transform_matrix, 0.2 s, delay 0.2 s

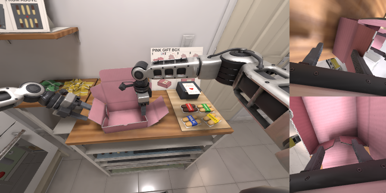R 457 -59 80, -1 0 -100, 100 3 -1, 68. L 456 203 85, 1 -65 -76, 0 -76 65, 70. Base. Head -10 42. Camera 120 -14 464, 73 -13 -67, -17 -98 0
right matrix: -0.025 1.000 -0.009 0.457 1.000 0.025 0.000 -0.059 0.000 -0.009 -1.000 0.080; gripper: 0.068
left matrix: 1.000 -0.005 0.008 0.456 0.002 -0.758 -0.653 0.203 0.009 0.653 -0.757 0.085; gripper: 0.070
base: 0.000 0.000 0.000
head: -0.174 0.734

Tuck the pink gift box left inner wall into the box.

right matrix: -0.026 0.999 -0.022 0.457 1.000 0.026 -0.002 -0.060 -0.001 -0.022 -1.000 0.072
left matrix: 1.000 -0.005 0.000 0.455 -0.004 -0.773 -0.635 0.142 0.004 0.635 -0.773 0.079; gripper: 0.060
